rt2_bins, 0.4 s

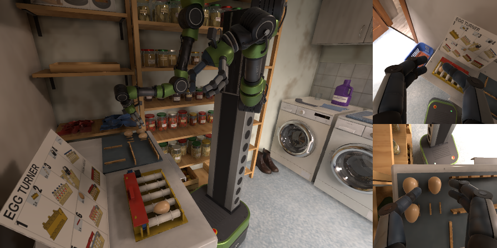R 386 -343 957, -36 28 -89, 27 94 19, 54, tips 0 -36 145, 12 35 147, -12 34 147. L 531 300 1300, 69 12 -71, 17 -98 0, 29, tips 0 24 146, 12 -23 146, -12 -23 147. Base. Camera 879 626 1388, -63 -68 -37, -74 67 2

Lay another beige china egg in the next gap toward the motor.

0 127 128 120 129 127 127 146 128 128 128 128 128 128 128 128 128 128 128 128 128 128 128 195 128 128 128 128 128 128 128 128 128 128 128 128
